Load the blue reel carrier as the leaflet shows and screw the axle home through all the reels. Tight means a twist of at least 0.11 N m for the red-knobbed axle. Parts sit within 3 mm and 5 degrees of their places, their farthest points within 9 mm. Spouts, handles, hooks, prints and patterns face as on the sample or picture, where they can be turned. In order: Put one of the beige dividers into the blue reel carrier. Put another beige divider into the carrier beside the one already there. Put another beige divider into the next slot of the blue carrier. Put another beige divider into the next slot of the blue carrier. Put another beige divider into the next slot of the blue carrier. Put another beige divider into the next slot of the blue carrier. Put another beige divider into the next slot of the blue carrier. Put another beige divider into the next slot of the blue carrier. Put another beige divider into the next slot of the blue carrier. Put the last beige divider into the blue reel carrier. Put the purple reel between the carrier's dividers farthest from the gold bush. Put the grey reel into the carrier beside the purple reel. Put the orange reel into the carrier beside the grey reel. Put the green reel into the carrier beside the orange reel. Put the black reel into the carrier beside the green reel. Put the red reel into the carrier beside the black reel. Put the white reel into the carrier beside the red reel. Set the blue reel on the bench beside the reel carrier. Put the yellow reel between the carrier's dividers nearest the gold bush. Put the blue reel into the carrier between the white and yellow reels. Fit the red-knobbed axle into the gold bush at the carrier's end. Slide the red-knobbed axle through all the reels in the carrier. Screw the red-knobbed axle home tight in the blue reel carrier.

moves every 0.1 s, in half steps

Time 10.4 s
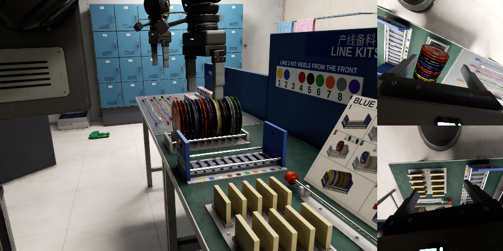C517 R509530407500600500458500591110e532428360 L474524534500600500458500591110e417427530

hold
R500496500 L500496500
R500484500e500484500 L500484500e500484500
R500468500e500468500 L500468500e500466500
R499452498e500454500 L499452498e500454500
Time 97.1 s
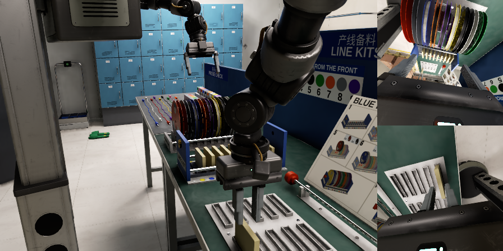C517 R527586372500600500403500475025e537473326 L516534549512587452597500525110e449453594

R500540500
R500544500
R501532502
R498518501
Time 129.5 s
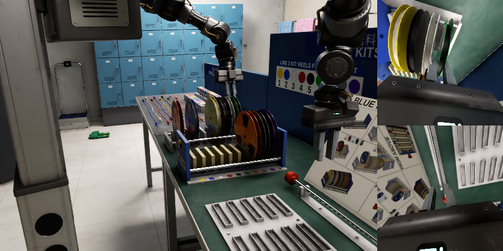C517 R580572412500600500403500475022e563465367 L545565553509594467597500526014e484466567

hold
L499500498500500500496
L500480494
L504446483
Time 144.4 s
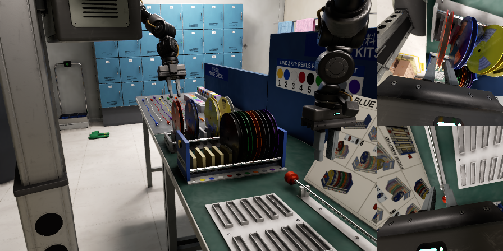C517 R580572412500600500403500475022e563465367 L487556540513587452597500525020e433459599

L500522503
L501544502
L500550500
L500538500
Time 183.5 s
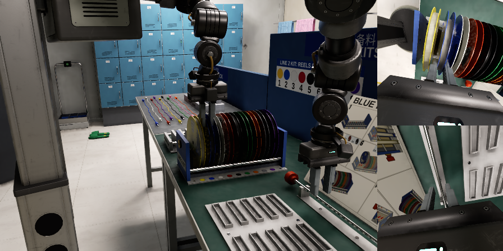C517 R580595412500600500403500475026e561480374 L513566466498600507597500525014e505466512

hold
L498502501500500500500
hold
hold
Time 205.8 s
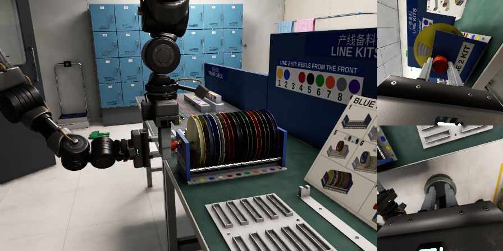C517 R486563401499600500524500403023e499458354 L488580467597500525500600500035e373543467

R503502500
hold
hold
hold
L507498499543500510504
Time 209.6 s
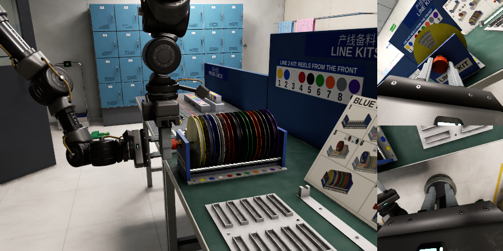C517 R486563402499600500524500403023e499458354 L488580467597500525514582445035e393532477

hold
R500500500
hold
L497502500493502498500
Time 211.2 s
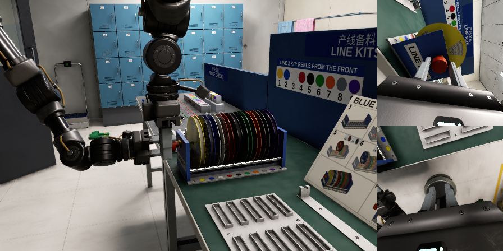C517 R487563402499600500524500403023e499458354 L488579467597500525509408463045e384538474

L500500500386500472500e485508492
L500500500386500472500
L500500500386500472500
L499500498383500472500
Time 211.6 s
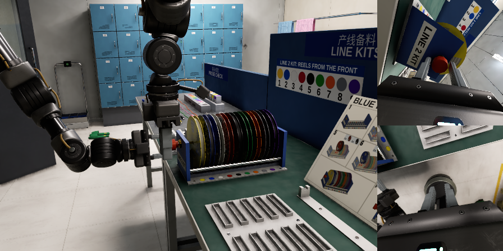C517 R487563402499600500524500403023e499458354 L489580467597500525490409540045e380540471

L497500500386500472500
L497500500386500472500e480510489
L500500500386500472500
L500500500386500472500
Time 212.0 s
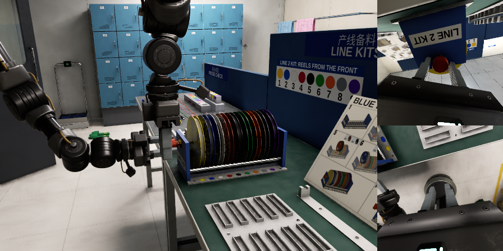C517 R487563402499600500524500403023e499458354 L488580467597500525476468592045e376542469

L500500500384500470500
L500498500387500471500
L500498497386502472500e481508482
L499500498386502472500
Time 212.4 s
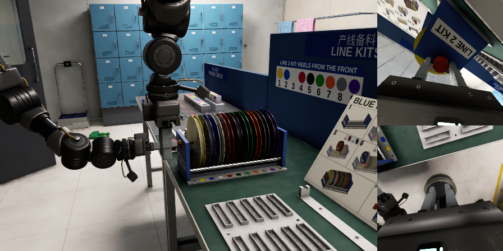C517 R487563402499600500524500403023e499458354 L488579467597500525477538589045e371544464

L498500501386500472500
L498500501386500472500
L500500500386500472500e488504474
L500500500386500472500e493502482
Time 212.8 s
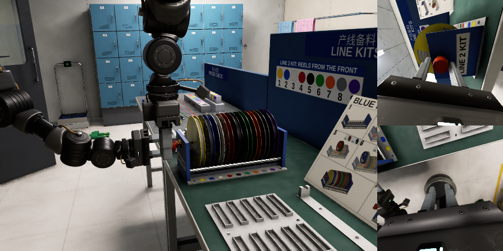C517 R487563402499600500524500403023e499458354 L488579467597500525494597524045e368545459

L499500498386500472500e498500491
L500500500393500474500e499500496
L500500500429500482500
hold
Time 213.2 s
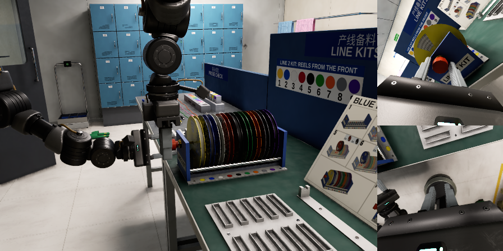C517 R487563402499600500524500403023e499458354 L488580467597500525510591460045e367545458

L500500500496500498500
L500500500500500500495
hold
hold
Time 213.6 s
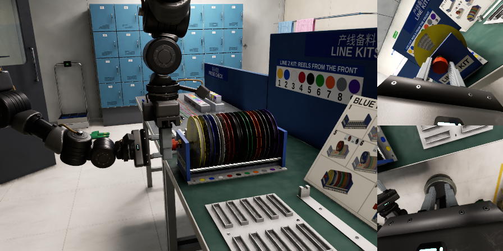C517 R487563402499600500524500403023e499458354 L488580467597500525512589455040e367545457

L498500501500500500495
hold
L498498501500500500495
hold
L498498501500500500495
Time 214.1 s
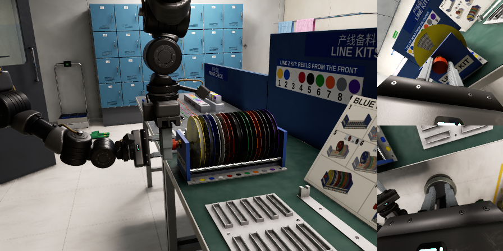C517 R487563402499600500524500403023e499458354 L488580467597500525511589455035e367545457

L498498501507500502500
L500498500546500510504
L500498500588500522500
L500498500611500528500
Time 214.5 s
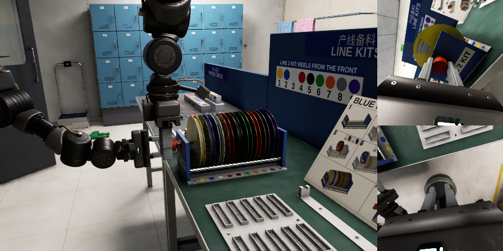C517 R487563402499600500524500403023e499458354 L488580467597500525502600493035e368545459

L498498501614500528500e519496534
L498498501617500528500
L498496501617500528500
L500496500617500528500
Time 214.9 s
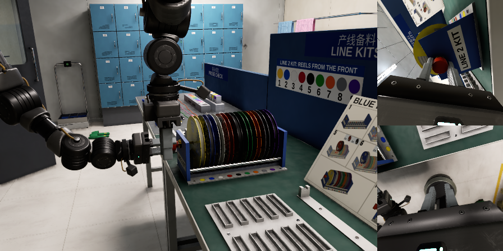C517 R487563402499600500524500403023e499458354 L488580467597500525485580559035e372544465

L500496500617500528500
L500494500616500527500
L500494500617500528500e527488525
L500494500617500528500
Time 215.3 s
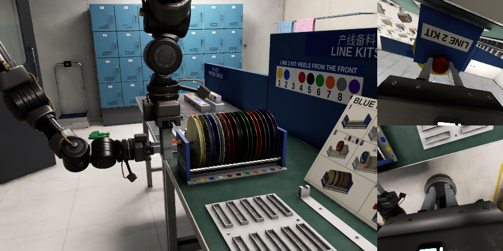C517 R487563402499600500524500403023e499458354 L488580467597500525475508597035e376542469

L500494500616502527500
L500494497617502528500
L500494497617502528500
L502494496617502528500
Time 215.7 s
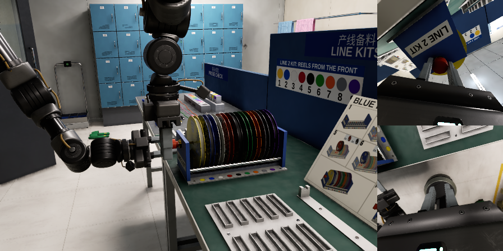C517 R487563402499600500524500403023e499458354 L488580467597500525484424563035e380540472

L502494496617502528500e526486512
L502496496617502528500
L500496494617502528500
L500496494616502530500
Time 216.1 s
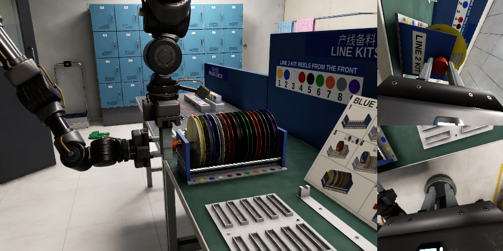C517 R487563402499600500524500403023e499458354 L488580467597500525503401488035e384538473

L500498494617502528500
L500498494616502530500e523486512
L502498496616502530500
L502498496618502530500
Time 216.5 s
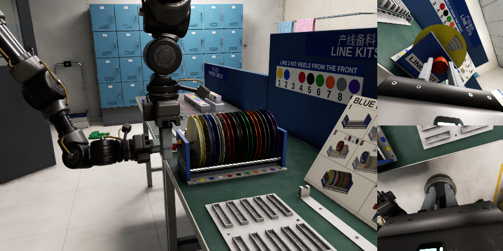C517 R487563402499600500524500403023e499458354 L489580467597499525520443421035e388536475

L500500497617500531500
L500500497616500530500
L500500497616500530500e507496505
L500500497616500530500
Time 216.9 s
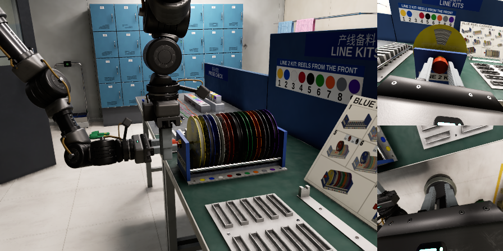C517 R487563402499600500524500403023e499458354 L489579467597500525524521405035e391534476

L500500500609500528500
L500500500574500518500
hold
L500500500507500502500
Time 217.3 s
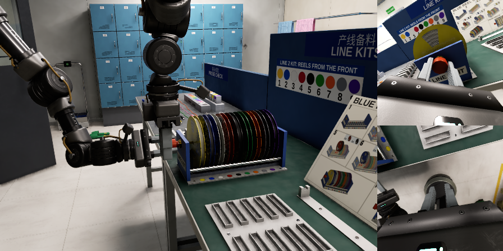C517 R487563402499600500524500403023e499458354 L489580467597500524520561423035e392533477

hold
hold
hold
L500500500500500500511
hold
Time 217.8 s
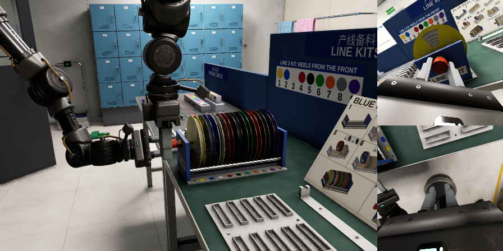C517 R487563402499600500524500403023e499458354 L489580467597500524519561424045e392533477

hold
hold
L498500501474500494500
L498500501432500482500
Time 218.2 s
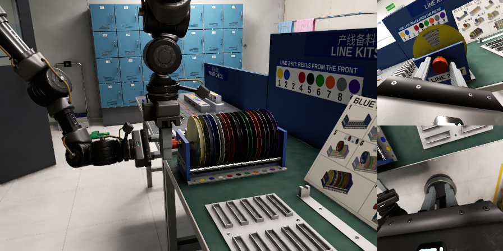C517 R487563402499600500524500403023e499458354 L489580467597500524521552417046e392533477

L498500501398500474500
L499500498386500472500
L499498498383500472500
L499500498383500472500
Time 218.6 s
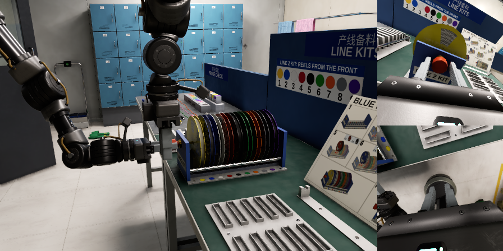C517 R487563402499600500524500403023e499458354 L489579467597500525524474406046e388536475

L500500500384500470500e486508493
L500500500383500472500
L500498500382500470500
L498500501383500472500
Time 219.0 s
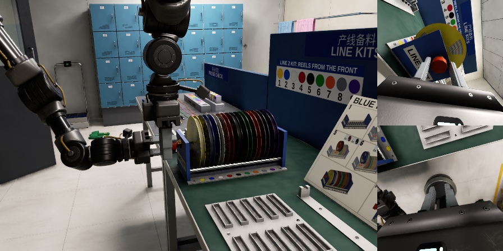C517 R487563402499600500524500403023e499458354 L489580467597500525511411456046e385538475

L497502500383500472500
L500500500383500472500
L500500500384500470500e484508487
L500500500383500469500
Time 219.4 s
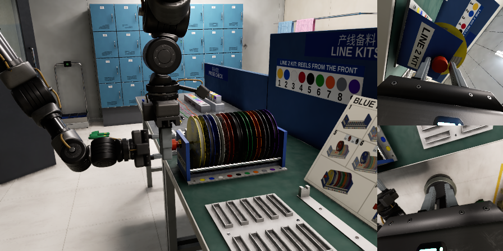C517 R487563402499600500524500403023e499458354 L489579467597500525491406534046e381540472

L500500500383500472500
L499500498383500472500
L500498500383500472500
L499498498384500470500
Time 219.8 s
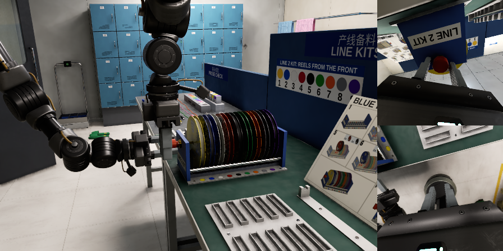C517 R487563402499600500524500403023e499458354 L489580467597500525477464591046e376542469

L500500500384500470500e483506483
L499500498384500470500
L500500500383502472500
L500500500383502472500
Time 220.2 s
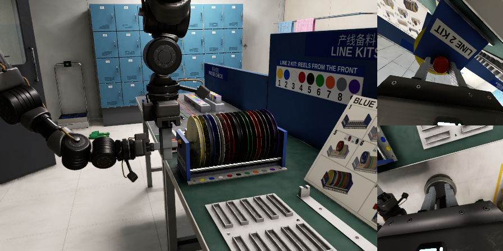C517 R487563402499600500524500403023e499458354 L489580467597500524478545587046e372544465

L498500501384500470500
L500500500383500472500
L499500498383500472500e485504476
L500498500386500472500
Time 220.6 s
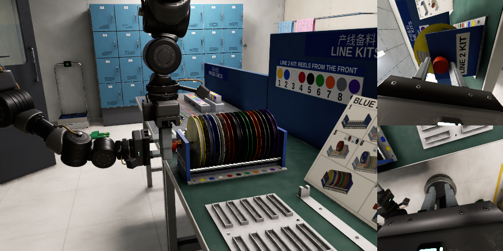C517 R487563402499600500524500403023e499458354 L489580467597500525493596526046e368545460

L500500500384500470500e494500487
L500500500383500472500e499500498
L498500501408500476500
L500500500450500488500
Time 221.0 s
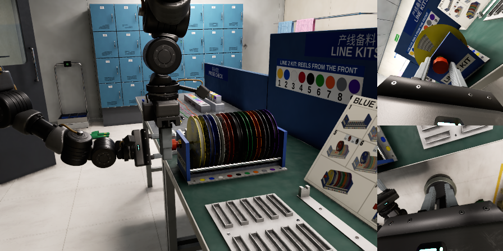C517 R487563402499600500524500403023e499458354 L489579467597500525510592461046e368545458

hold
hold
L500500500502500499495
hold
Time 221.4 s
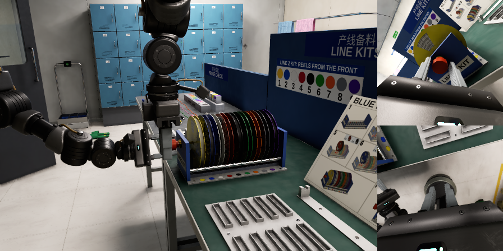C517 R487563402499600500524500403023e499458354 L489580467597500525512589455041e368545457

hold
L498498501501500502495
hold
L498498501500500500495
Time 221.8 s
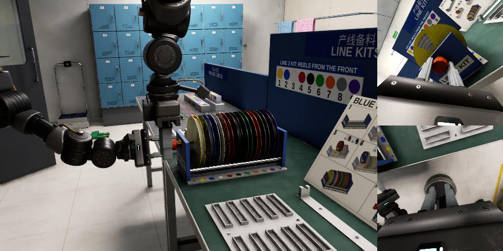C517 R487563402499600500524500403023e499458354 L489580467597500525511589456036e367545457

hold
L498498501500500500495
L500498500524500506500
L500498500567500516504e511498525
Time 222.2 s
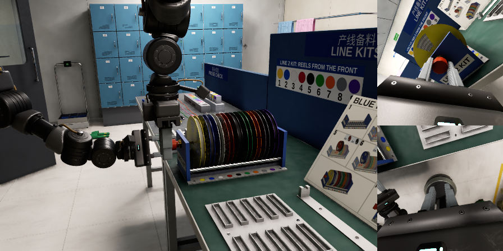C517 R487563402499600500524500403023e499458354 L489580467597500525510591460035e368545458

L500498500603500525500
L500498500616500527500
L500498500617500528500
L500496500617500528500
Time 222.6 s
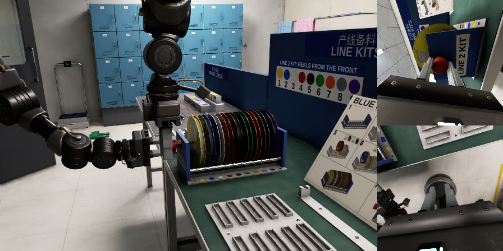C517 R487563402499600500524500403023e499458354 L489580467597500525489590542035e371544463

L500496500617500528500e523490530
L500496500617500528500
L500496500614500528500
L500496500617502528500
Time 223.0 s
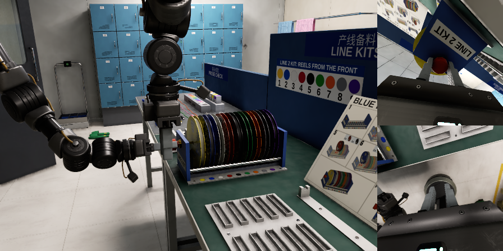C517 R487563402499600500524500403023e499458354 L489580467597500525476529593035e375543468

L500494500617500528500
L499494498617500528500
L499494498617502528500e526486517
L500494497617502528500
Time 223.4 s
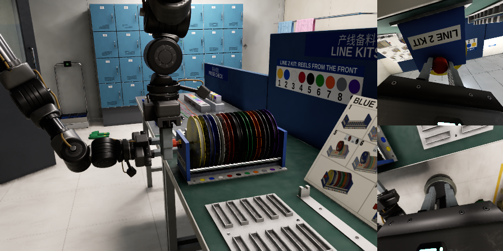C517 R487563402499600500524500403023e499458354 L489580467597501525478457587035e379541471

L500494497616502527500
L500496497616502527500
L502496496617502528500
L502496496617502528500e523488514
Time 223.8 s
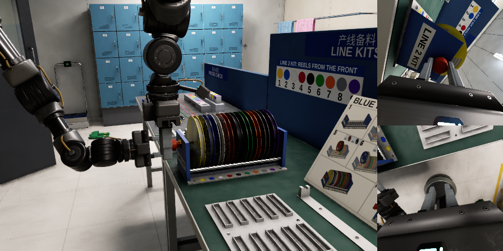C517 R487563402499600500524500403023e499458354 L489580467597500525495402518035e384538472

L500496494617502528500
L500496494616502530500
L500498494616502530500
L502498496616502530500
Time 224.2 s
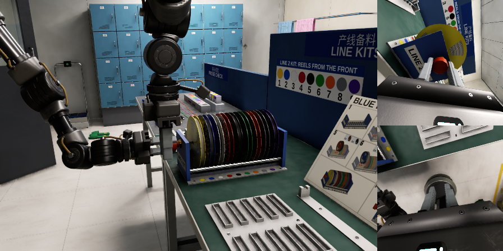C517 R487563402499600500524500403023e499458354 L489580467597500525515420442035e387536475

L502498496616502530500
L502498496617500528500
L500500497618500530500
L500500497618500530500
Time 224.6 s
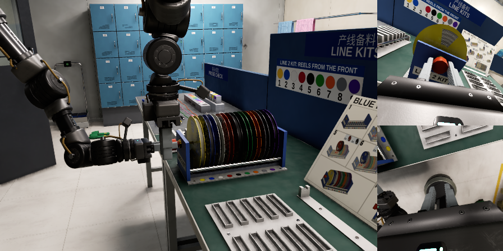C517 R487563402499600500524500403023e499458354 L489580467597500525525491403035e390534476

L500500497616500530500e504498502
L499500498616500530500
L500500500593500522500
L500500500550500512500
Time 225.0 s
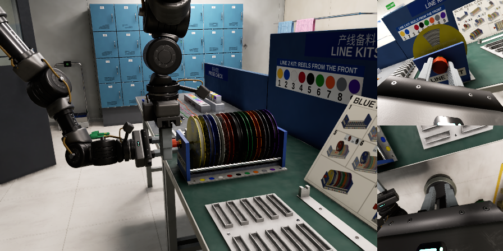C517 R487563402499600500524500403023e499458354 L489580467597500525520559422035e392533476

L500498500515500503500
hold
L500498500500500500500
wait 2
L500498500500500500510
